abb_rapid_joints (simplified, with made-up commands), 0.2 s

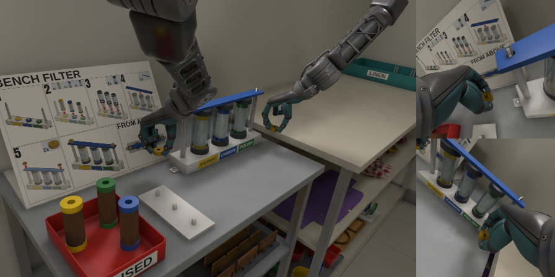R joints -15 47 -68 96 -51 -44 103, 158 -204 94, 1 -1 -100, 99 16 1, 22, tips 15 29 124, 24 66 125, 6 65 124, -10 42 56. L joints -12 31 -55 90 -36 -56 100, 258 182 90, 0 -1 -100, -95 -31 0, 22, tips 16 -29 124, 24 -66 126, 6 -66 125, -10 -43 56. Torso joints 713. Base. Camera -324 630 487, 61 -66 -44, -70 -71 9
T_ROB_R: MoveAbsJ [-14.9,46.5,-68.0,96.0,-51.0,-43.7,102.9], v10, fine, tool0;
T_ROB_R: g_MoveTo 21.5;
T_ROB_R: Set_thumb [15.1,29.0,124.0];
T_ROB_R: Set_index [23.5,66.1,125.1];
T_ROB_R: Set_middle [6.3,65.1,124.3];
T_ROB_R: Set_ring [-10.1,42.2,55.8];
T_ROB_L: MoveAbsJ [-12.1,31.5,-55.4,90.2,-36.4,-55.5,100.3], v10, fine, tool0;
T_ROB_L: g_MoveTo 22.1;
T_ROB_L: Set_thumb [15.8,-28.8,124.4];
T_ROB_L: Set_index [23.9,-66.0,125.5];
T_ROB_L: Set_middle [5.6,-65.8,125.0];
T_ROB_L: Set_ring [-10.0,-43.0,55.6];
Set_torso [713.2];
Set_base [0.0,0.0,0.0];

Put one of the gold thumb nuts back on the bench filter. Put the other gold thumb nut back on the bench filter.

T_ROB_R: MoveAbsJ [-13.1,54.7,-69.4,106.6,-46.2,-40.5,93.0], v300, fine, tool0;
T_ROB_R: g_MoveTo 7.1;
T_ROB_R: Set_thumb [16.2,42.3,120.5];
T_ROB_R: Set_index [22.3,58.7,122.8];
T_ROB_R: Set_middle [6.1,59.6,122.3];
T_ROB_R: Set_ring [-10.1,42.2,55.7];
T_ROB_L: MoveAbsJ [-15.3,30.4,-51.8,98.1,-34.7,-65.8,100.5], v200, fine, tool0;
T_ROB_L: g_MoveTo 7.2;
T_ROB_L: Set_thumb [16.8,-38.8,121.4];
T_ROB_L: Set_index [22.9,-60.0,123.6];
T_ROB_L: Set_middle [5.6,-60.9,123.2];
T_ROB_L: Set_ring [-10.0,-42.2,56.3];
